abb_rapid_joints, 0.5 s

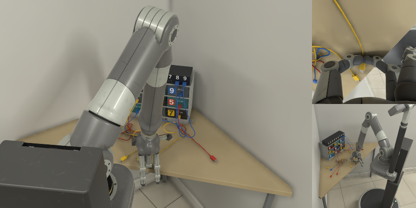R joints 31 46 14 129 62 -1 77, 470 -82 5, 16 12 -98, -93 -31 -19, 0, tips 0 -13 158, 30 110 168, 0 7 160, -30 111 167. Torso joints 813. Base. Camera -419 -238 955, 80 10 -59, 12 -99 -1
MoveAbsJ [31.3,46.5,14.4,128.8,62.3,-1.0,77.4], vmax, fine, tool0;
g_MoveTo 0.0;
Set_thumb [0.0,-13.1,158.0];
Set_index [30.3,110.3,168.2];
Set_middle [0.0,6.6,160.2];
Set_ring [-30.3,110.7,167.0];
Set_torso [812.8];
Set_base [0.0,0.0,0.0];

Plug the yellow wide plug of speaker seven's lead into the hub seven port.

MoveAbsJ [4.4,46.7,-11.1,124.9,53.8,16.9,88.1], vmax, fine, tool0;
g_MoveTo 0.6;
Set_thumb [0.0,-10.3,156.5];
Set_index [30.3,107.6,169.3];
Set_middle [0.0,3.9,159.0];
Set_ring [-30.3,107.0,170.4];
